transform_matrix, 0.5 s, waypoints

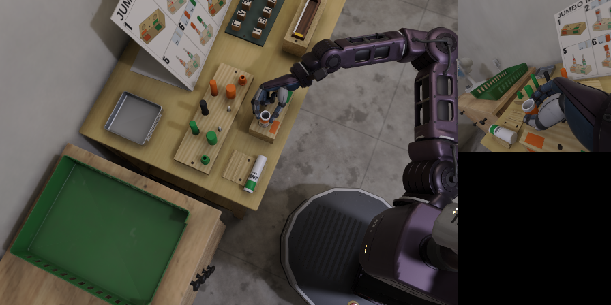R 477 -158 94, -8 90 -44, 100 9 1, 18, tips 12 22 105, 20 53 105, 5 53 105, -9 36 47, -18 35 42. Base. Camera 412 137 920, 13 -21 -97, -91 -41 -3
matrix: -0.054 0.996 -0.078 0.477 0.432 0.094 0.897 -0.158 0.900 0.014 -0.435 0.094; gripper: 0.018; thumb: 0.012 0.022 0.105; index: 0.020 0.053 0.105; middle: 0.005 0.053 0.105; ring: -0.009 0.036 0.047; little: -0.018 0.035 0.042
base: 0.000 0.000 0.000

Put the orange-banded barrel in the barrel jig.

matrix: -0.054 0.996 -0.077 0.477 0.432 0.093 0.897 -0.158 0.900 0.015 -0.436 0.094; gripper: 0.030; thumb: 0.012 0.015 0.105; index: 0.020 0.060 0.105; middle: 0.006 0.061 0.105; ring: -0.009 0.035 0.048; little: -0.018 0.035 0.044
